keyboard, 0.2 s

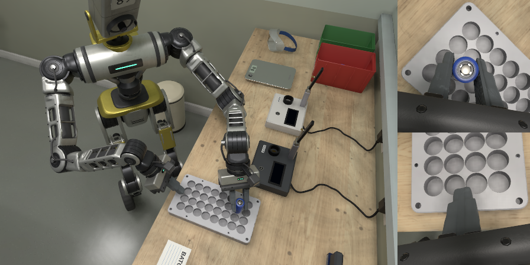R -62 797 429, 60 79 -15, -24 -1 -97, 0. L 122 770 360, 8 87 -49, -99 1 -16, 26. Camera 835, 0 76 64, 100 0 0

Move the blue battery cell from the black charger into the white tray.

L> f5 w4 k5 x8
